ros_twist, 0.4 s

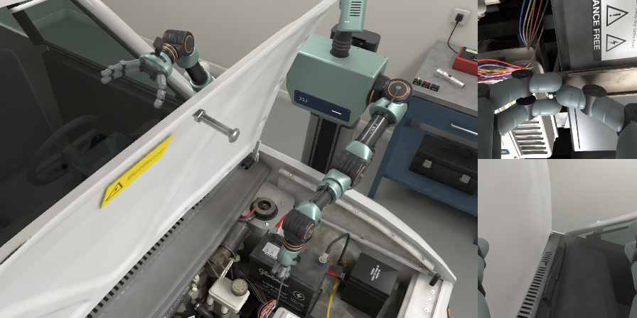R 796 -277 1475, 98 16 -7, 17 -95 26, 126, tips 0 -75 146, 12 74 147, -12 74 147. L 697 174 907, 7 -1 -100, -98 20 -7, 0, tips 0 8 128, 12 -5 129, -12 -3 128. Camera 1394 377 2059, -63 -36 -69, -53 84 5

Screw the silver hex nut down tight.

right_twist: {linear: {x: 0.000, y: 0.000, z: 0.000}, angular: {x: 0.00, y: 0.00, z: 0.00}}
right_gripper: {position: 0.126}
right_thumb: {thumb_x: 0.000, thumb_y: 0.000, thumb_z: 0.000}
right_index: {index_x: 0.000, index_y: 0.000, index_z: 0.000}
right_middle: {middle_x: 0.000, middle_y: 0.000, middle_z: 0.000}
left_twist: {linear: {x: 0.002, y: 0.006, z: -0.001}, angular: {x: 0.15, y: -0.01, z: -2.05}}
left_gripper: {position: 0.000}
left_thumb: {thumb_x: 0.000, thumb_y: -0.002, thumb_z: 0.000}
left_index: {index_x: 0.000, index_y: 0.000, index_z: 0.000}
left_middle: {middle_x: 0.000, middle_y: 0.000, middle_z: 0.000}
